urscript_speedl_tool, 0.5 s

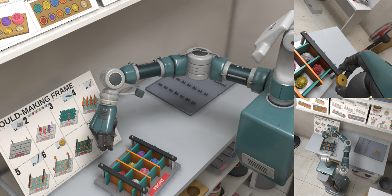R -130 894 908, 3 100 0, -30 0 -95, 17, tips 13 30 124, 26 61 125, 4 64 125, -10 43 55, -22 42 51. Base. Camera 1034, 0 61 79, 100 1 0

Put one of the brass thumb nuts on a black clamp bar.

speedl(in_tool([-0.026, 0.074, 0.063, 0.00, 0.00, -0.02]), a=5)
rq_move(248)
set_thumb([0.000, 0.000, 0.000])
set_index([0.000, 0.000, 0.000])
set_middle([0.000, 0.000, 0.000])
set_ring([0.000, 0.000, 0.000])
set_little([0.000, 0.000, 0.000])
set_base([0.000, 0.000, 0.000])
